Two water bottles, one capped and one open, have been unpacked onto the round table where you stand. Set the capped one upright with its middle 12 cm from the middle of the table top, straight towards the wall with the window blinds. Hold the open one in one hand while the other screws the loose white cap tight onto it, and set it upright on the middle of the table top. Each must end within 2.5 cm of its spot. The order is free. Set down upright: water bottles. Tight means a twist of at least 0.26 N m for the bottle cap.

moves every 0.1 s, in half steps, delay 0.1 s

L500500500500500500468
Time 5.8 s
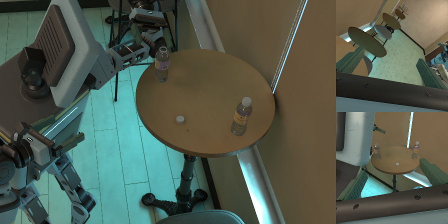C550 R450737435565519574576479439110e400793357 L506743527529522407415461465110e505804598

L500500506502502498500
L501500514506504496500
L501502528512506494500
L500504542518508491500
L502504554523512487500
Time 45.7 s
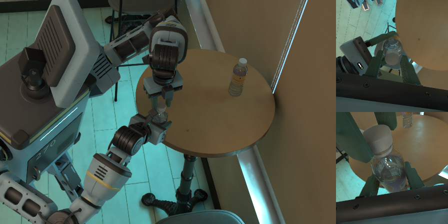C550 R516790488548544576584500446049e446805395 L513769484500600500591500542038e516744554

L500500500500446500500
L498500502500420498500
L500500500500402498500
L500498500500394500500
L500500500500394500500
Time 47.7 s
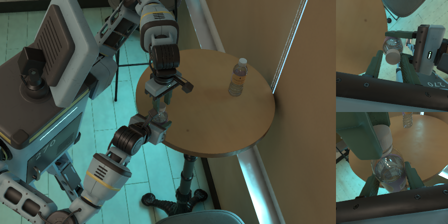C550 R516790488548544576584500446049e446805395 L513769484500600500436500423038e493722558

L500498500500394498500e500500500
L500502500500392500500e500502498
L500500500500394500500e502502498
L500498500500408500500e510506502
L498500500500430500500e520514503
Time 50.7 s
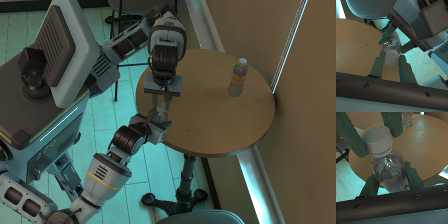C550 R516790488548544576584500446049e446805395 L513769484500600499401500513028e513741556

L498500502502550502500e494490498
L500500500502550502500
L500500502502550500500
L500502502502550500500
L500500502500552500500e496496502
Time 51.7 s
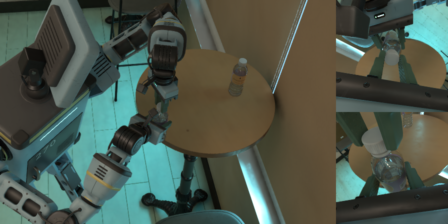C550 R516790488548544576584500446049e446805395 L513769484500600499455501589028e514742556

L500500502500550500500
L500502500500550502500e500500500
L502500500502550500500e494492500
L500500500502548500500
L498500500500538500500
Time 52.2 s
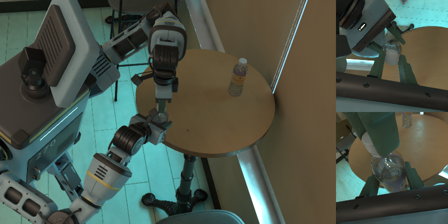C550 R516790488548544576584501446049e446805395 L513769484500600500500500600028e513740556

R500500500500500500500 L500500500500500500500
hold
hold
hold
hold
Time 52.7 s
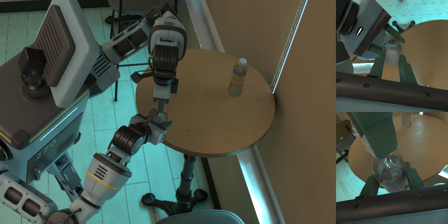C550 R516790488549544576584501446049e446805395 L513770484500600499509501600028e513741556

L500500502500502500500
L500500502500512500500
L500500500502524500500
L500498500502528500500
L498500500500528500500
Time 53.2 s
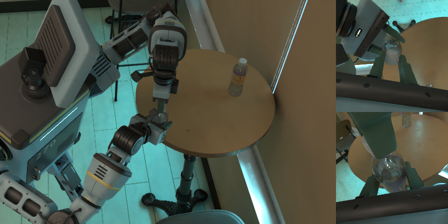C550 R516790488549544575583501445049e446805395 L513770484499600499515501599028e513741556

hold
L500500502502510498500
hold
hold
R498500500500496500535
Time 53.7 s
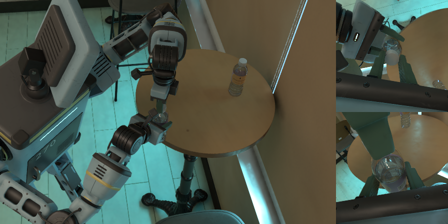C550 R516790488550544575583501444049e446805394 L513770484500600499526501596028e513741556

hold
hold
hold
hold
hold
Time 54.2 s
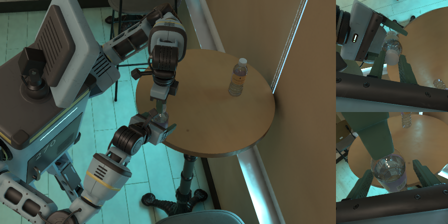C550 R516790488549544575584500445084e446805394 L513770484500600500528500596028e514741556

hold
hold
L508498510
L519498525500498500500e493500526
L536498547500496500500e484496545
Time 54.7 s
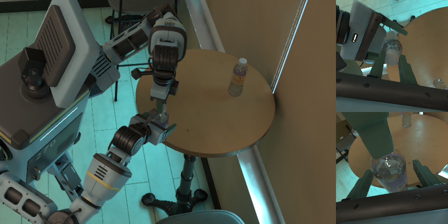C550 R516790488548544576584501446084e446805395 L514770485500600500528500596028e514742557

L550496566500494500500e480500559
L561496578500492500500e478504563
L567500585500492500500e474504561
R500498500 L567498587500492500500e470498557
L567496589502492498500e470496549
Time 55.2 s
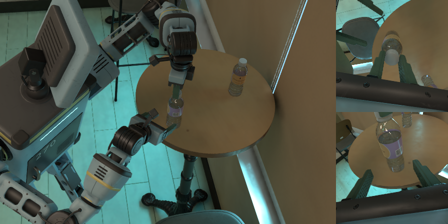C550 R516790488548544576584501446084e446805394 L528770502500600499522501597028e508742572

L567496589502492498500e471494539
L567500587502492500500e473494531
L569498587502494500500e473490523
L569496587500494498500e475486515
L561502578502492498500e488498512
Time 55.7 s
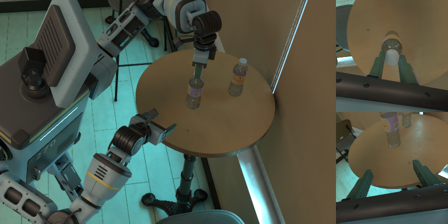C550 R516790488549544576584500446084e446805395 L546770526499600499516501599028e501741582

L550506566502494498500
L536514545502496498500
L523524527
L510522510
L502518502
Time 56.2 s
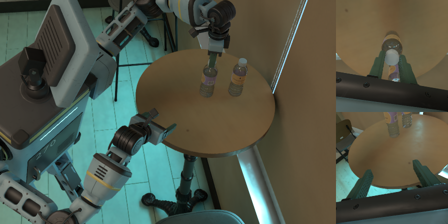C550 R516790488548544576584501446084e446805395 L558773542500600500511500599028e500743585

L498510500
L498504500
L500500500
hold
hold
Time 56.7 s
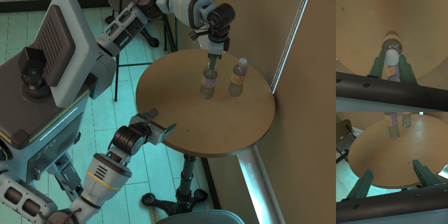C550 R516790488548544576584501446084e446805395 L558776542500600500511500599028e501745587

hold
hold
hold
L498496498
hold
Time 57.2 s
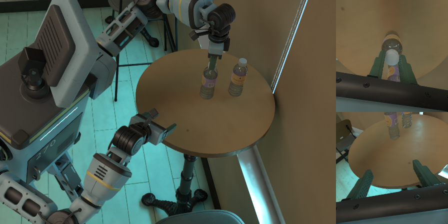C550 R516790488548544576584501446084e446805395 L559776542500600500511500599028e501745587

hold
hold
L500500500
L500502500500500500527
hold
